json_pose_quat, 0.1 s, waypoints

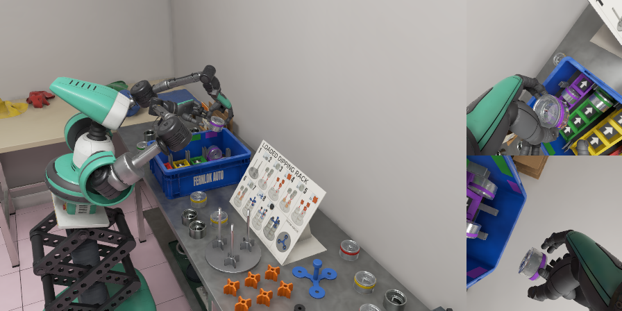R 550 18 282, 72 -60 -35, 64 77 -1, 75, tips 15 2 125, 24 91 126, 7 91 125, -10 41 66, -21 39 60. L 601 -5 281, -25 22 -94, -95 15 28, 60, tips 15 -9 124, 24 -83 125, 6 -84 126, -10 -42 56, -22 -42 51. Base. Camera -84 -1572 1059, 38 79 -49, 90 -43 1
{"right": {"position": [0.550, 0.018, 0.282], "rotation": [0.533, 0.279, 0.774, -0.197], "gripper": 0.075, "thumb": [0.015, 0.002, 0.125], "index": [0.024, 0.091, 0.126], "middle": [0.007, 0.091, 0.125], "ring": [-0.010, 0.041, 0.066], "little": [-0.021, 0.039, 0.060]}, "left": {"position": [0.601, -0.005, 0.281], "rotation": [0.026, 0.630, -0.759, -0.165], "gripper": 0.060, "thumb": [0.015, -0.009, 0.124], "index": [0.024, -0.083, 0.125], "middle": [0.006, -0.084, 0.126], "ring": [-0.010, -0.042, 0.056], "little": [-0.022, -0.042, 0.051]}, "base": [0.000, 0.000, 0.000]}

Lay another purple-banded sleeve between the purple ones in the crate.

{"right": {"position": [0.549, 0.019, 0.282], "rotation": [0.531, 0.281, 0.774, -0.198], "gripper": 0.074, "index": [0.024, 0.092, 0.126], "little": [-0.021, 0.039, 0.059]}, "left": {"position": [0.593, -0.005, 0.281], "rotation": [0.031, 0.627, -0.757, -0.180], "gripper": 0.046, "thumb": [0.016, -0.029, 0.122], "index": [0.023, -0.072, 0.124], "middle": [0.006, -0.075, 0.124], "little": [-0.021, -0.040, 0.052]}}
